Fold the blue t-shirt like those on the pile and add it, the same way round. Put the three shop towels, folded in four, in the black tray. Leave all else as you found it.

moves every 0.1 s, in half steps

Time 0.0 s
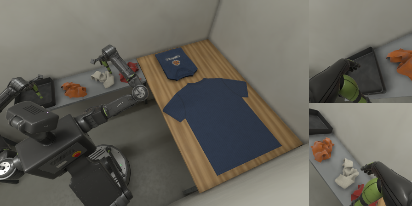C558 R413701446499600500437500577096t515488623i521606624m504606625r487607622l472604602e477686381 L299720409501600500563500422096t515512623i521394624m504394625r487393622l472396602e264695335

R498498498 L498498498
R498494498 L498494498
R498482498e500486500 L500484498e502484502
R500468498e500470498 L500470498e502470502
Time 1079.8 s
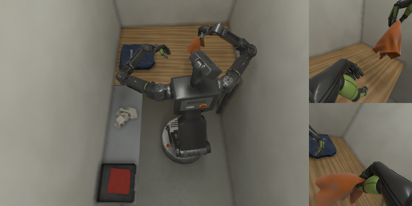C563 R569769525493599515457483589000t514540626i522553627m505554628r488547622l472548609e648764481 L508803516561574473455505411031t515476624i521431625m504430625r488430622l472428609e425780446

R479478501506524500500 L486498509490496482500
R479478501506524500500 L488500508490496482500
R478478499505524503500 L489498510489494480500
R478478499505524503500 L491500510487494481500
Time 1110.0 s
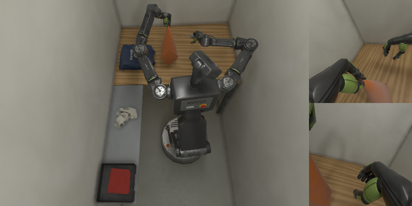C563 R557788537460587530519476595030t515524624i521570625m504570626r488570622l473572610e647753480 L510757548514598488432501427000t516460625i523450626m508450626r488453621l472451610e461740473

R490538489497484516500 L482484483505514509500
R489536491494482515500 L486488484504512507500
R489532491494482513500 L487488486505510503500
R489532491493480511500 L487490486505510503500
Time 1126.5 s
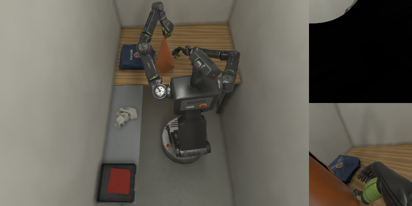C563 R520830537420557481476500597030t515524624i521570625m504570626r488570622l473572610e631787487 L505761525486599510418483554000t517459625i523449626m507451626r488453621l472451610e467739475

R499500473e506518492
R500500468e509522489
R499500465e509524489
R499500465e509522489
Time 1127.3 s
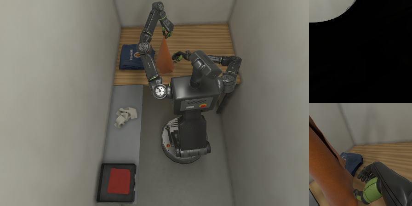C563 R520830523420557481477500597030t515524624i521570625m504570626r488570622l473572610e635796482 L505760525486599510418483554000t517459625i523449626m507451626r488453621l472451610e467738475

R496498470e501516491
R496498470
R496498470
R496498470
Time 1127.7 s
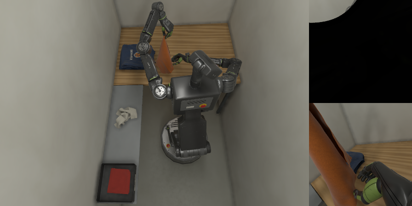C563 R519830517420557481477500597030t515524624i521570625m504570626r488570622l473572610e636800480 L505761525486599510418483554000t517459625i523449626m507451626r488453621l472451610e467739475

R497498467
R501498466
R503494465
R504494469
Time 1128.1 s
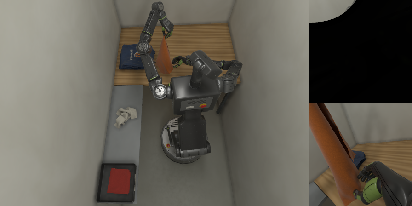C563 R519829510420557481477500597030t515524624i521570625m504570626r488570622l473572610e638803477 L505761525486599510418483554000t517459625i523449626m507451626r488453621l472451610e467738475

R506494475
R510494486500498500500
R511492494500496500500
R512490498500494500500
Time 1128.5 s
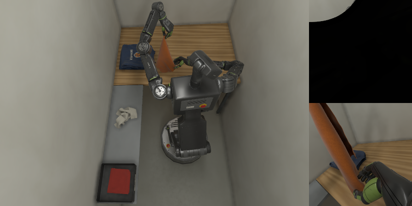C563 R521828508420557479475500597030t515524624i521570625m504570626r488570622l473572610e640803476 L505761525486599510418483554000t517459625i523449626m507451626r488453621l472451610e467738475

R515490499500494500500
R519492500500494500500
R522490501500494500500
R527490504500494500500
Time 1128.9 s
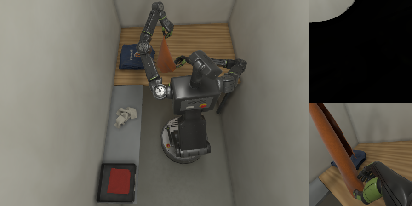C563 R526827509421557476471500596030t515524624i521570625m504570626r488570622l473572610e644798476 L505761525486599510418483554000t517459625i523449626m507451626r488453621l472451610e467739475

R529488505500494500500
R530488507500494500500e524456502
R532488506500494500500e520450504
R530488509500496500500
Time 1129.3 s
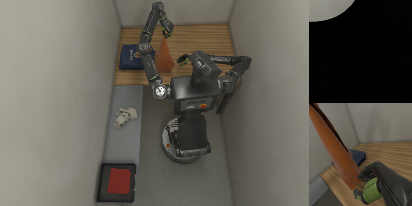C563 R533825510422557472467500594030t515524624i521570625m504570626r488570622l473572610e649789476 L505761525486599510418483554000t517459625i523449626m507451626r488453621l472451610e467739475

R529490511500496500500
R524492509499496498500
R517492507
R510494503
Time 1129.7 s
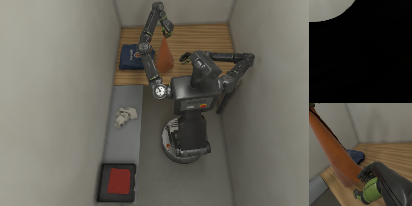C563 R538823513423557471465501594030t515524624i521570625m504570626r488570622l473572610e652781476 L505761525486599510418483554000t517459625i523449626m507451626r488453621l472451610e467739475

hold
hold
hold
hold
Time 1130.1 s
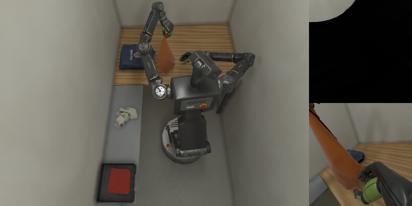C563 R538823513423557471465501594030t515524624i521570625m504570626r488570622l473572610e653781476 L505761525486599510418483554000t517459625i523449626m507451626r488453621l472451610e467739475

hold
R496498495
hold
hold
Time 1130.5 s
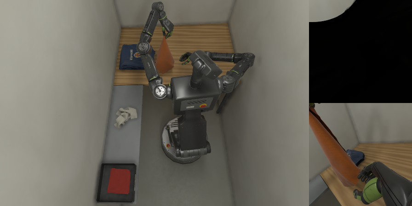C563 R538823513423557471465501594030t515524624i521570625m504570626r488570622l473572610e653781476 L505761525486599510418483554000t517459625i523449626m507451626r488453621l472451610e467739475

hold
hold
hold
hold
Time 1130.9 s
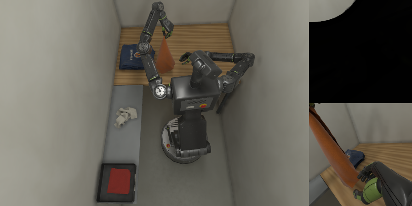C563 R538823513423557471465501594030t515524624i521570625m504570626r488570622l473572610e653781476 L505761525486599510418483554000t517459625i523449626m507451626r488453621l472451610e467739475

hold
hold
hold
hold
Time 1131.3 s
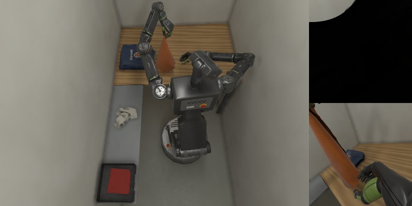C563 R538823513423557471465501594030t515524624i521570625m504570626r488570622l473572610e653781476 L505761525486599510418483554000t517459625i523449626m507451626r488453621l472451610e467739475

hold
hold
hold
hold
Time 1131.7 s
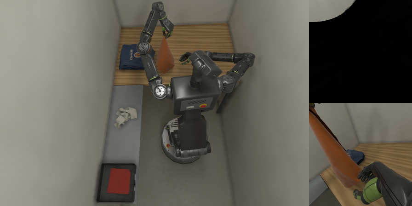C563 R538823513423557471465501594030t515524624i521570625m504570626r488570622l473572610e653781476 L505761525486599510418483554000t517459625i523449626m507451626r488453621l472451610e467739475

hold
hold
hold
hold
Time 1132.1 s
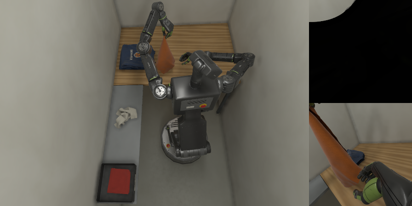C563 R538823513423557471465501594030t515524624i521570625m504570626r488570622l473572610e653781476 L505761525486599510418483554000t517459625i523449626m507451626r488453621l472451610e467739475

hold
hold
hold
hold
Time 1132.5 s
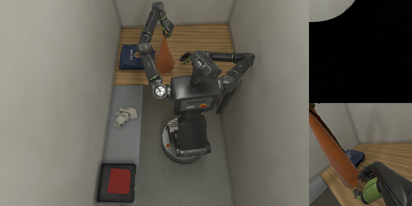C563 R538823513423557471465501594030t515524624i521570625m504570626r488570622l473572610e653781476 L505761525486599510418483554000t517459625i523449626m507451626r488453621l472451610e467739475

hold
hold
hold
hold
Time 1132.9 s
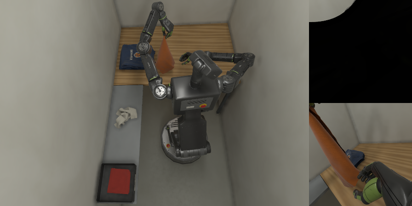C563 R538823513423557471465501594030t515524624i521570625m504570626r488570622l473572610e653781476 L505761525486599510418483554000t517459625i523449626m507451626r488453621l472451610e467739475

hold
hold
hold
hold
